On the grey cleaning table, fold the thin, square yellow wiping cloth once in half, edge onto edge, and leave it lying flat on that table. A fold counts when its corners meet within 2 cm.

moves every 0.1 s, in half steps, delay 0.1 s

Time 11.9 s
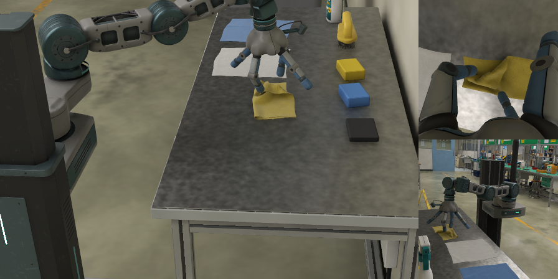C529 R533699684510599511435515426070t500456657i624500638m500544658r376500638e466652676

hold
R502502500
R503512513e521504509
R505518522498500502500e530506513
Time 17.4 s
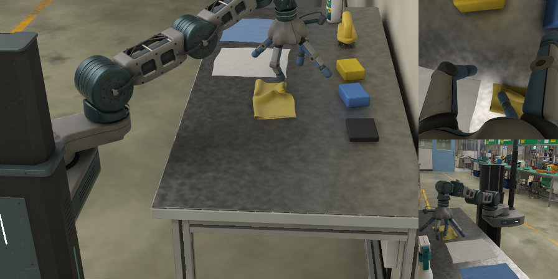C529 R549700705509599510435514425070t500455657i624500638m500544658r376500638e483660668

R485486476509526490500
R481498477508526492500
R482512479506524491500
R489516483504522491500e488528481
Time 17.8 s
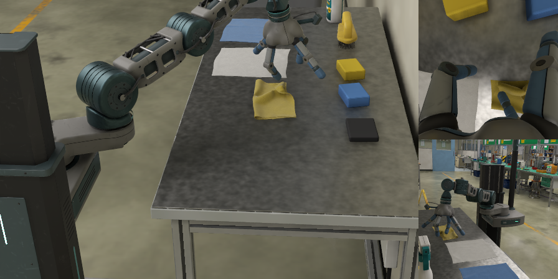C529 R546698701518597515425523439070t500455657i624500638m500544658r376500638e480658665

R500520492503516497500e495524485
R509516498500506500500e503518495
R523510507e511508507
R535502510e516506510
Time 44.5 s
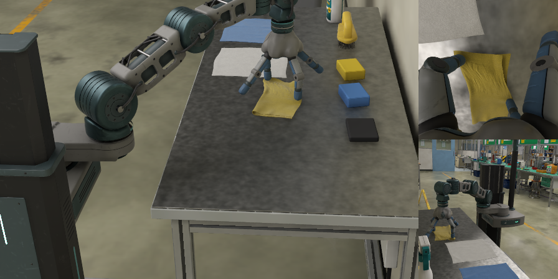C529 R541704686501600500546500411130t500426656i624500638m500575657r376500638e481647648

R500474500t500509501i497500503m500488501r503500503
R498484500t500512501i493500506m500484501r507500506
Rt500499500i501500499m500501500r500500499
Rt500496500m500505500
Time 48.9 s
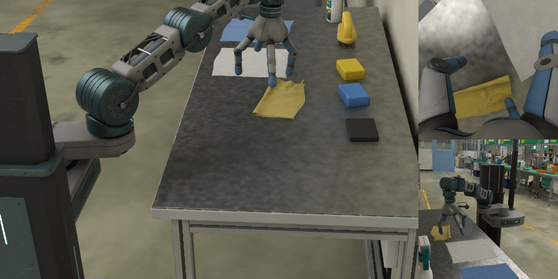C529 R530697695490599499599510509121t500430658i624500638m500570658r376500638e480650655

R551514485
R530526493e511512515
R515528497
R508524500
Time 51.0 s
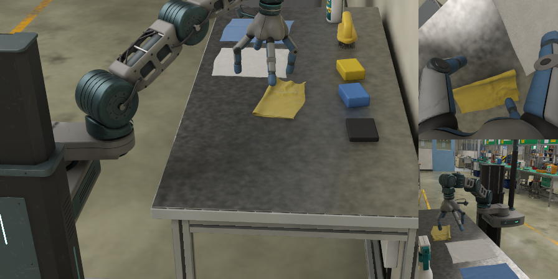C529 R529693690490600499599510509122t500430658i624500638m500571657r376500638e478644651

R448528531
R469532520
R486532509
R493524505
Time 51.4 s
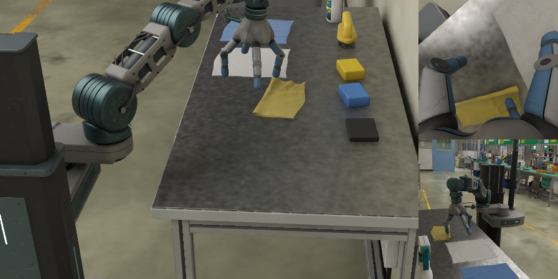C529 R520699696490600499599510509122t500430658i624500638m500571657r376500638e473646652

R498514500
hold
hold
hold
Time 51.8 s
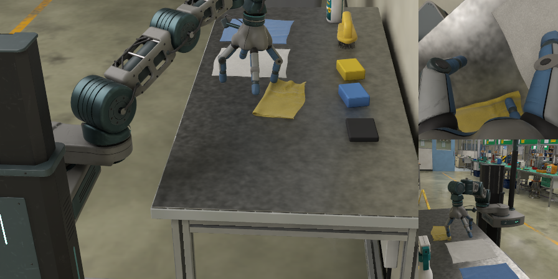C529 R519702696490599499599510509122t500430658i624500638m500571657r376500638e472649652

R500504500
R498508502
R498510502
hold
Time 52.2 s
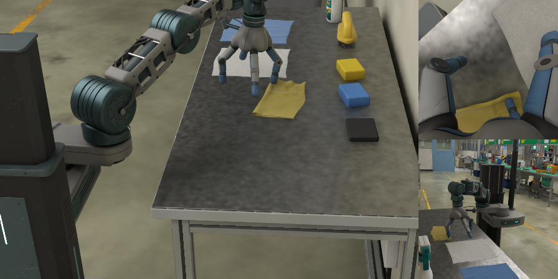C529 R518703696490599499599510509122t500430658i624500638m500571657r376500638e472650652

R500490498
R497476493
R491474475
R487480456
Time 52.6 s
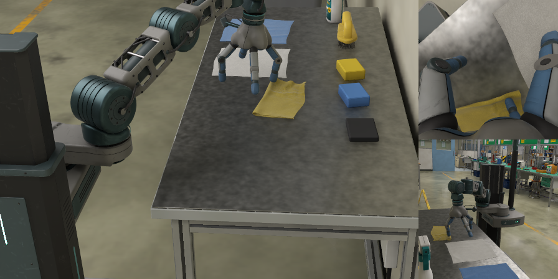C529 R518701695490599499599510509122t500430658i624500638m500571657r376500638e472648652

R486492445
R485506449
R489518469
R494524488
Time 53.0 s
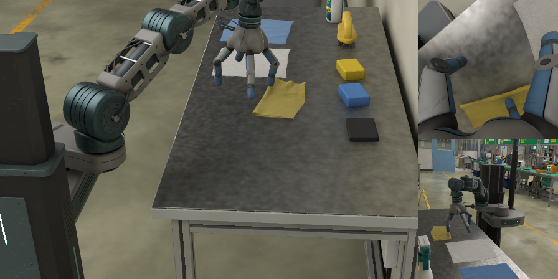C529 R515700685490600500599510509122t500430658i624500638m500571657r376500638e469646643

R498522500
R498512502
R502490502
R509474506
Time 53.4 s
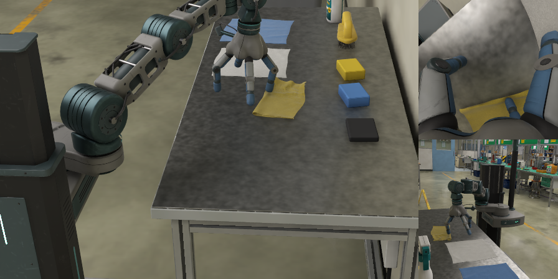C529 R514703684490599499599510509122t500430658i624500638m500571657r376500638e468649642

R532468522
R553474539
R566488552
R566500552e548528566
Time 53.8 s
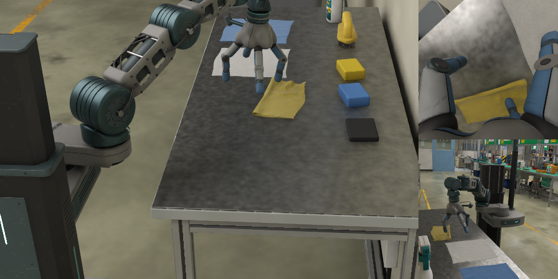C529 R523698690489599499599511509122t500430658i624500638m500571657r376500638e473645647

R543504535e531528544
R518504512e511514515
R504498501e502504500
hold
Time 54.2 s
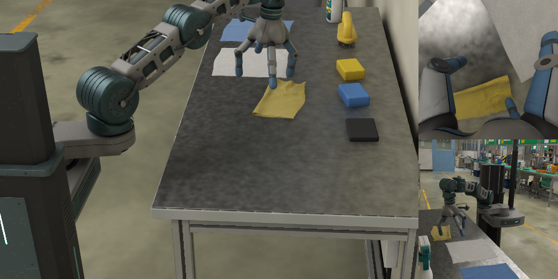C529 R530698696490599499599511509122t500430658i624500638m500571657r376500638e480649657

hold
R503514503
R507526506
R507528506
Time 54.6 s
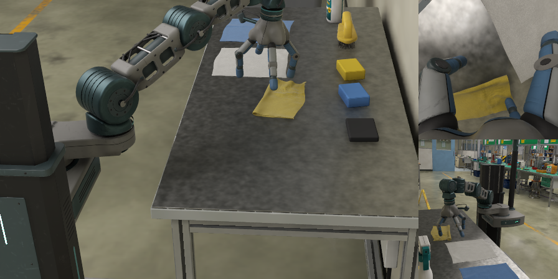C529 R531700696490599499599510509122t500430658i624500638m500571657r376500638e480650657

R503518503
R502512500
hold
R500494500
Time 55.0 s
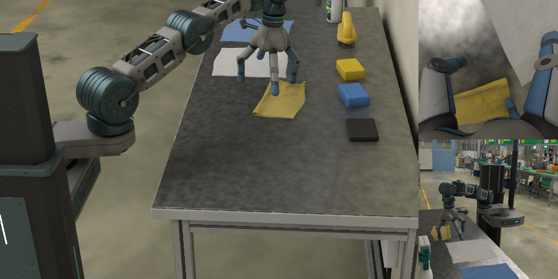C529 R531704697490599499599510509122t500430658i624500638m500571657r376500638e480653658

R503478497
R514468493
R525468487
R530482486
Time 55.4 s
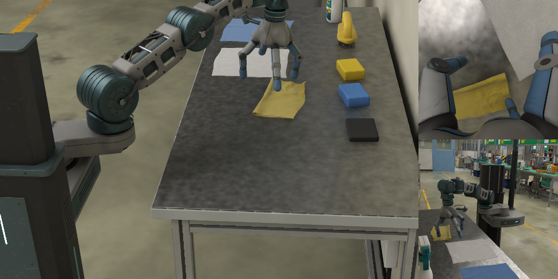C529 R533699696490599499599510509122t500430658i624500638m500571657r376500638e481651658

R532496487
R527508490
R518520494e502514519
R511526498e494498507
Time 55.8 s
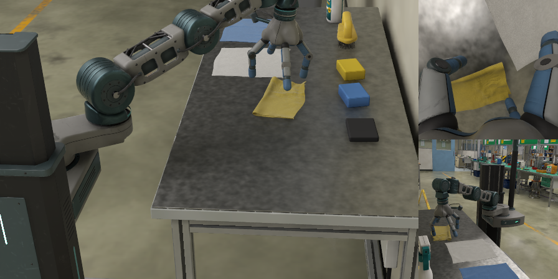C529 R539699693490599500599510510122t500430658i624500638m500571657r376500638e484654662

R506524499
R504518501
R502512500
hold
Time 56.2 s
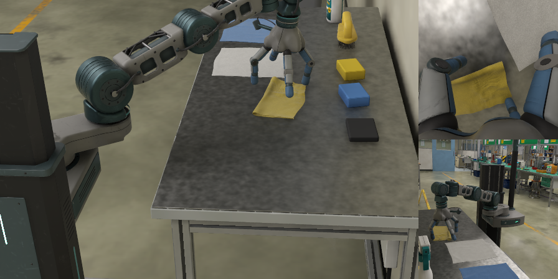C529 R540704693490599499599510509122t500430658i624500638m500571657r376500638e484654663

R500494500
R496480501
R482466498
R465458492
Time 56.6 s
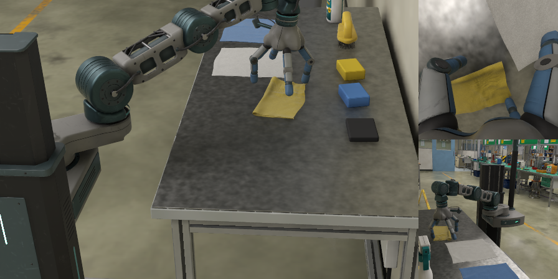C529 R540702693490599499599510509122t500430658i624500638m500571657r376500638e484654663

R444456483
R441464480
R462482487
R485496494
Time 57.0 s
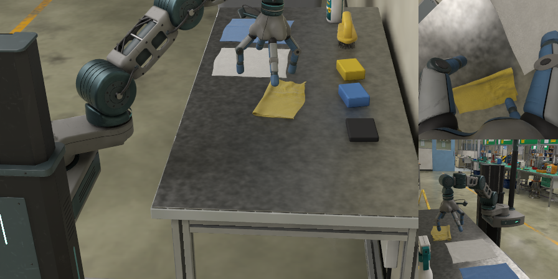C529 R530693690490600500599509509122t500430658i624500638m500571657r376500638e475637661

hold
hold
hold
R531510507
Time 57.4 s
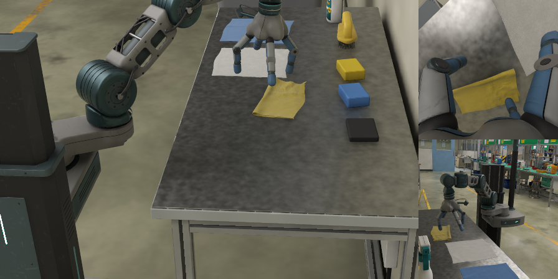C529 R529693690490599499599510509122t500430658i624500638m500571657r376500638e474636660

R557520513
R557530511
R544532504
R526532502
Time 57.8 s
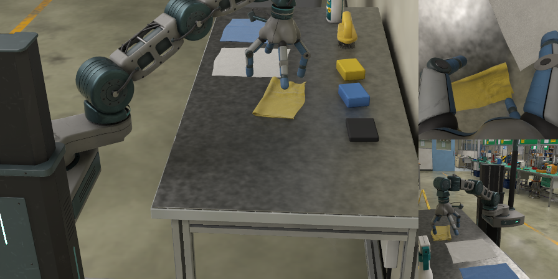C529 R538698692489599499599511509122t500430658i624500638m500571657r376500638e480645662

R514532503
R506524501
R504520501
R502510500
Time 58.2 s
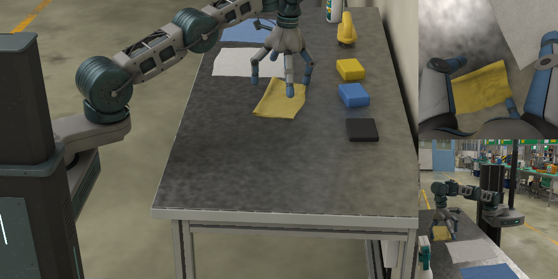C529 R541704692490599499599510509122t500430658i624500638m500571657r376500638e484654663

hold
Rm500500501
hold
hold
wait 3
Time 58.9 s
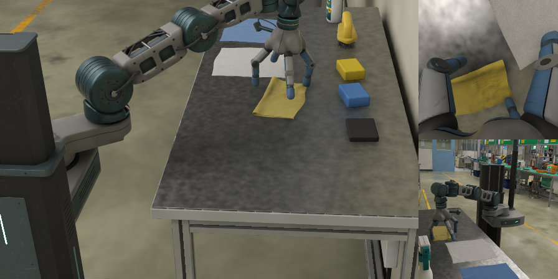C529 R541704692490600499599510509122t500430658i624500638m500570658r376500638e484653663

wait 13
Rm500500499
hold
hold
hold
hold
hold
Rm500500501
hold
hold
R500492500
R496480499m500499500
R482466498
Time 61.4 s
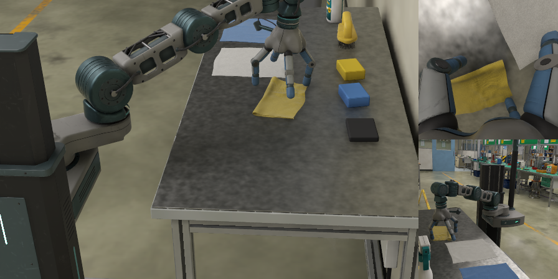C529 R541703692490600499599510509122t500430658i624500638m500571658r376500638e484654663

R464456496e466420486
R445456491m500501500
R440464484m500501500
R457480490
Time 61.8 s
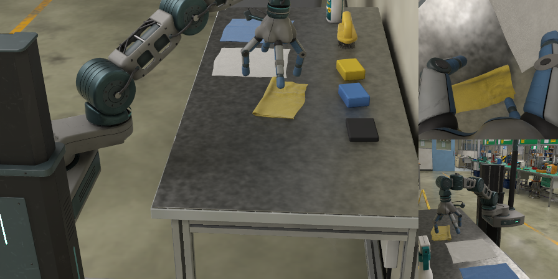C529 R533695691490600500599510509122t500430658i624500638m500570658r376500638e478641661

R482494496
R496502499
hold
hold
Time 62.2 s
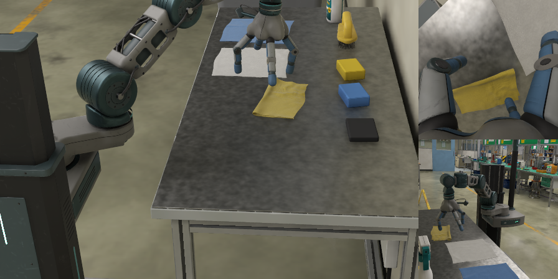C529 R529693690490600499599510509122t500430658i624500638m500571658r376500638e474636660

R481480496t500494500m500506500
R460458489t500482500m500518500
R438440484t500479500m500522500
R426438481
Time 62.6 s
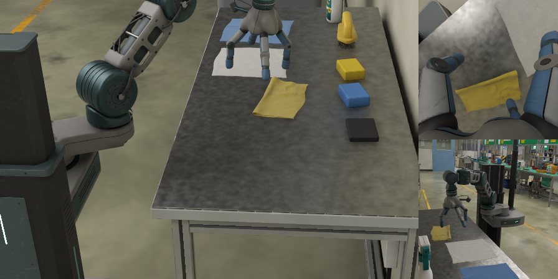C529 R523687689490600500599510509143t500418658i624500638m500580658r376500638e471632658

R414442480t500493499
R411448478
R423462478t500499500
R438476484
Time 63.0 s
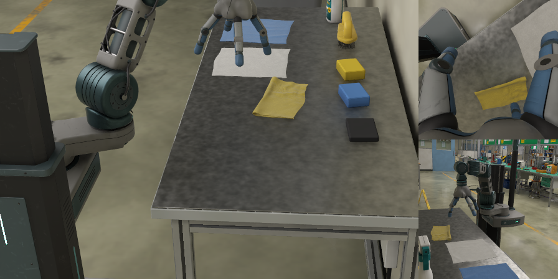C529 R506675685491600500599509509160t500407657i624500638m500593658r376500638e458619651

R465490492
R486498497
hold
hold
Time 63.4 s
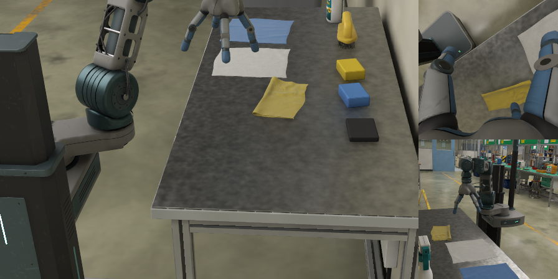C529 R500673683490600499599510509160t500407658i624500638m500593658r376500638e452615647

hold
hold
hold
hold
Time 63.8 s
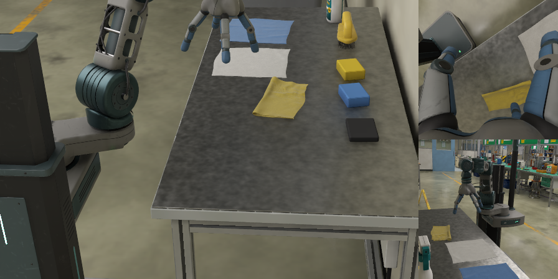C529 R500673683490599499599510509160t500407658i624500638m500593658r376500638e452615647

hold
hold
hold
hold
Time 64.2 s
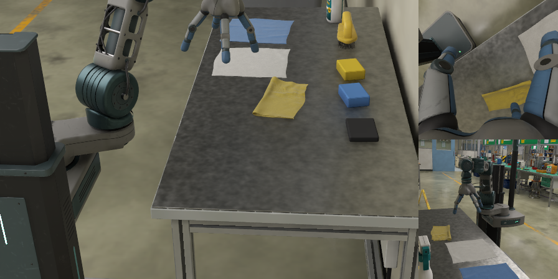C529 R500673683490599499599510509160t500407658i624500638m500593658r376500638e452615647

done
